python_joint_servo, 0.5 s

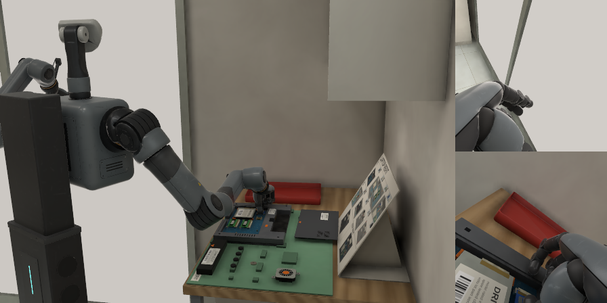R joints 17 31 -25 90 28 -44 10, 652 -214 27, 20 7 -98, 92 32 21, 15, tips 17 25 106, 26 69 109, 6 44 75, -13 40 66. L joints -41 54 86 133 -104 102 -66, 306 477 412, 75 -20 -63, 12 -90 43, 96, tips 17 13 122, 29 -106 123, 6 -107 125, -18 -107 121. Torso joints 683. Base. Camera -745 -1244 666, 74 63 -23, 65 -76 -3
right.servo_j([0.295, 0.546, -0.431, 1.577, 0.480, -0.768, 0.181])
right.gripper.move(0.015)
right.move_thumb(0.017, 0.025, 0.106)
right.move_index(0.026, 0.069, 0.109)
right.move_middle(0.006, 0.044, 0.075)
right.move_ring(-0.013, 0.040, 0.066)
left.servo_j([-0.719, 0.947, 1.493, 2.326, -1.815, 1.773, -1.158])
left.gripper.move(0.096)
left.move_thumb(0.017, 0.013, 0.122)
left.move_index(0.029, -0.106, 0.123)
left.move_middle(0.006, -0.107, 0.125)
left.move_ring(-0.018, -0.107, 0.121)
torso.move(0.683)
base.move(0.000, 0.000, 0.000)

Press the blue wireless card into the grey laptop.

right.servo_j([0.290, 0.552, -0.425, 1.599, 0.481, -0.783, 0.188])
right.gripper.move(0.018)
right.move_thumb(0.017, 0.023, 0.109)
left.servo_j([-0.718, 0.951, 1.494, 2.323, -1.814, 1.775, -1.156])
base.move(0.000, 0.000, 0.001)
